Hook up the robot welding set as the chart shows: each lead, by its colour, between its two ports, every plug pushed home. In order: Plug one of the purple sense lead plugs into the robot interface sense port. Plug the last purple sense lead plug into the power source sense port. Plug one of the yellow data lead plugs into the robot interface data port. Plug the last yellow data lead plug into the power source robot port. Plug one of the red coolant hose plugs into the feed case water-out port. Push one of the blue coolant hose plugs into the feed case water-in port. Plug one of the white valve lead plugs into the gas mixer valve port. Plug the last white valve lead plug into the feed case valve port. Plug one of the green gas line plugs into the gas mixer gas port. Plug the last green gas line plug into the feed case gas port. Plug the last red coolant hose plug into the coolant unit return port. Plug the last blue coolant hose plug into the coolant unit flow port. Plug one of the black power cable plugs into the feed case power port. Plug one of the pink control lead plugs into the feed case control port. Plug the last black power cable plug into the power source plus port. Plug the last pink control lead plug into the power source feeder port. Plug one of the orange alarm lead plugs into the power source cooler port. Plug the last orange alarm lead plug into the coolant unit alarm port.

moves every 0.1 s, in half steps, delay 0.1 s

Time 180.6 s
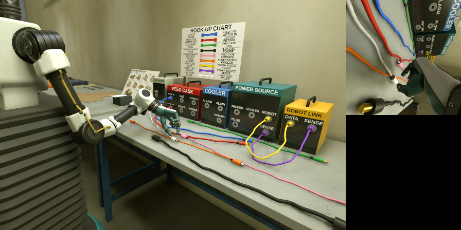C516 R504583469532571437589501547013t515527625i515567625m506544574r490541566l478539560e421568428

R496532504495502495500
R498526502
R498518500
hold
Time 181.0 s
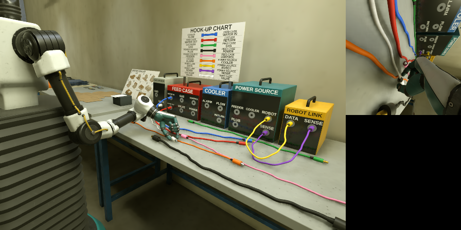C516 R504589470534567434589500545013t515527625i515567625m506544574r490541566l478539560e417569431

hold
hold
Rt501505500i500495500
hold
Rt501505500i501494500
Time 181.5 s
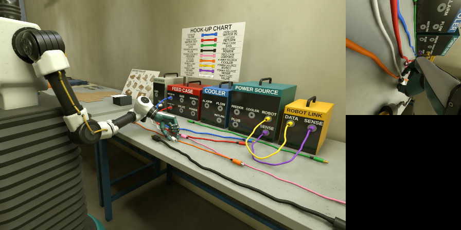C516 R504589470534567434589500545012t514528625i515567626m506544574r490541566l478539560e416569431

Rt501500500i501493500
Ri501492500
R498502498i501491499
Ri502490499
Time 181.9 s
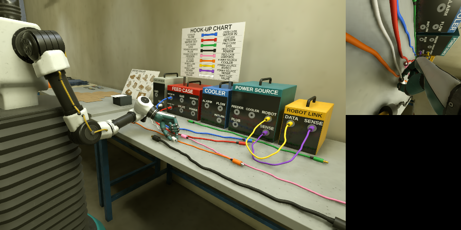C516 R504589470534567434589499546009t514529625i515563627m506544574r490541566l478539560e416569431

Rt500503499i501492498
Rt502517495i503481493m500500498r500500498l500501499
Rt504531489i506469486m500500497r500500497l501500497
Rt506538483i508462479m500500497r500500497l501501497
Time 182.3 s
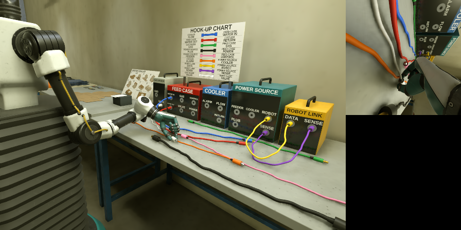C516 R504589470534567434589499546006t514529624i516558626m506544574r490541566l478539559e417569431

Rm500500497r500500497
Ri506471482m500500497r500500497l501501498
Rm500500497r500500497l500500498
Rt505529485i507470481m500500497r500500497l500500498
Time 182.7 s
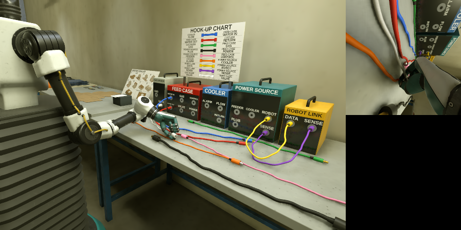C516 R504589470534567434589499545000t515539622i517550624m506544570r490541562l479540556e417569431

Rt505530485i507469481m500500497r500500497l500500498
Rm500500497l500501498
Rt504529486r500500498
Rt503520492i504480489m500500501r500500501l500500501
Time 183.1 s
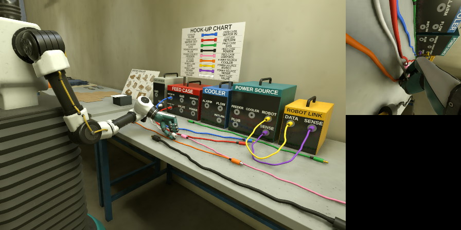C516 R504589470534567434589499546000t515539623i517549624m506544566r490540559l479540553e417569431

Rt501502499i500500498m500499506r500499503l501499504
Rt500490501i498515501m500500506r500500506l500499503
Rt500487502i498517501m500500506r500500505
Rt501485502i498518501m500500502l500500502
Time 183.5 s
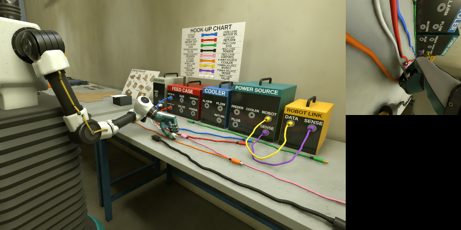C516 R504589470534567434589499545000t514539622i517552624m506543570r490540561l479540556e417569431

Rt501491501i499514501m500500502r500500502
Rt501496500i499509500r500500502
R498498500i500505501l500500502
R498492500t502507499i501496500
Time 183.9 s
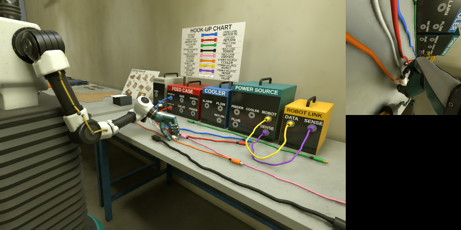C516 R504589470534567434589500545016t514526624i515571625m507544573r490540565l478540558e416569431

R498484500t503520495i503482496m500500498r500501498l501500499
R498470498504500500500t504531489i505470490m500500497r500500497l501500497
R499458494508500503500t503531487i504471488m500500497r500500497
R501454488515500508500t502520492i502480492m500500497r500500497l501500498
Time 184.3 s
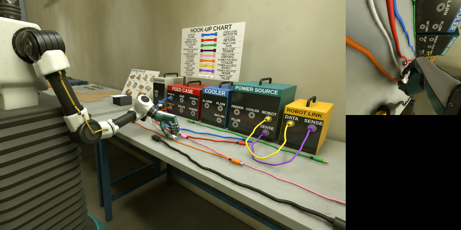C516 R504587470534567434589500545002t516536622i517563624m507544572r490540564l479540557e417569431

R504456482521500511500t501511496i498488496m500500497r500500497l500500498
R509458479527500513500t502503500i497497499m500500497r500500497l500500498
R509462479530500516500t502497501i498503501m500500497r500500497l500500498
R509464479532500516500m500500497r500500497l500501498
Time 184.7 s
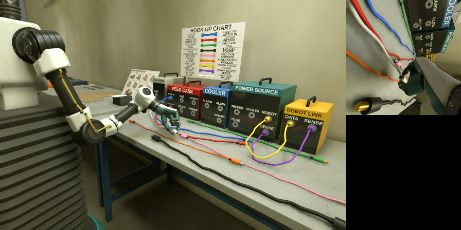C516 R505580467529577444589499546003t515536623i516563624m507544568r490540561l479540554e424567424

R506466481528500515500t500501500i500499500m500501498r499501499
R504472484521500513500t499502500m500501500r499502500l500501500
R501480490515500508500t499493501i500501500m500500507r500500507l500499506
R498490496t499492501
